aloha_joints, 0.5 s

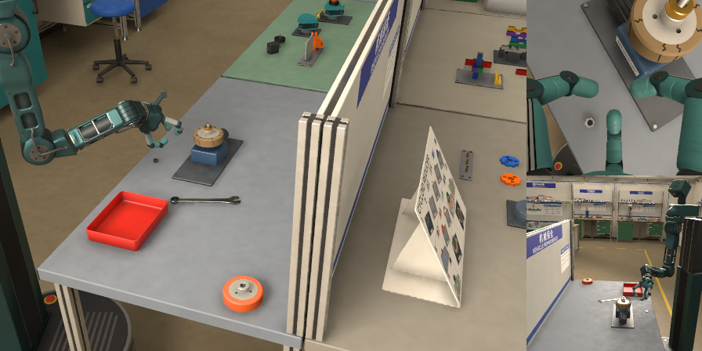R joints -22 -4 114 52 -70 83, 426 257 101, 52 39 -76, 32 -91 -24, 38, tips 0 -27 136, 24 14 137, -23 13 137. Torso joints 762. Base. Camera 714 -1416 1059, 1 83 -55, 100 0 2
[-0.390, -0.069, 1.984, 0.915, -1.225, 1.445, 0.26, 0.000, -0.027, 0.136, 0.024, 0.014, 0.137, -0.023, 0.013, 0.137, 0.762, 0.000, 0.000, 0.000]

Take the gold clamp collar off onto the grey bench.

[-0.375, 0.145, 1.935, 0.822, -1.265, 1.704, 0.26, 0.000, -0.027, 0.136, 0.023, 0.013, 0.137, -0.023, 0.014, 0.137, 0.762, 0.000, 0.000, 0.000]
